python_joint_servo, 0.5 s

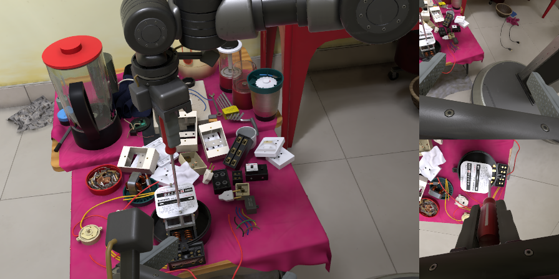R joints 4 0 13 88 -22 -92 -18, 431 -309 299, 0 0 -100, -44 90 1, 20. L joints 59 28 -103 84 -37 33 -154, 369 45 428, -45 -74 -49, -87 50 5, 110. Torso joints 773. Camera 371 296 808, -1 -75 -66, -99 8 -9
right.servo_j([0.075, 0.000, 0.235, 1.531, -0.376, -1.610, -0.308])
right.gripper.move(0.020)
left.servo_j([1.030, 0.491, -1.795, 1.474, -0.647, 0.567, -2.680])
left.gripper.move(0.110)
torso.move(0.773)

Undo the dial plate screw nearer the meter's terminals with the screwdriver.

right.servo_j([0.063, 0.009, 0.076, 1.541, 0.153, -1.607, 0.437])
right.gripper.move(0.000)
